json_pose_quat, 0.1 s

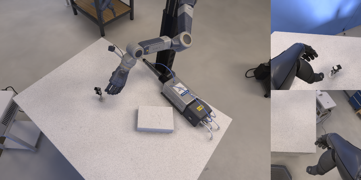R 400 -190 1111, -17 15 -97, 93 -29 -21, 73, tips 15 3 124, 21 91 126, 4 91 125, -13 91 122, -28 91 108. L 751 280 1098, 29 -42 -86, -80 -60 3, 52, tips 15 -13 124, 21 -80 125, 4 -80 125, -12 -81 122, -28 -83 109. Camera 999 769 1849, -37 -41 -83, -75 66 0
{"right": {"position": [0.400, -0.190, 1.111], "rotation": [0.114, -0.803, -0.584, 0.024], "gripper": 0.073, "thumb": [0.015, 0.003, 0.124], "index": [0.021, 0.091, 0.126], "middle": [0.004, 0.091, 0.125], "ring": [-0.013, 0.091, 0.122], "little": [-0.028, 0.091, 0.108]}, "left": {"position": [0.751, 0.280, 1.098], "rotation": [0.130, 0.865, -0.426, 0.232], "gripper": 0.052, "thumb": [0.015, -0.013, 0.124], "index": [0.021, -0.080, 0.125], "middle": [0.004, -0.080, 0.125], "ring": [-0.012, -0.081, 0.122], "little": [-0.028, -0.083, 0.109]}}

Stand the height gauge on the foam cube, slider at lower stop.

{"right": {"position": [0.399, -0.191, 1.111], "ring": [-0.012, 0.091, 0.122], "little": [-0.028, 0.093, 0.108]}, "left": {"position": [0.767, 0.244, 1.080], "rotation": [0.111, 0.865, -0.439, 0.214], "thumb": [0.015, -0.013, 0.125], "ring": [-0.012, -0.080, 0.122]}}
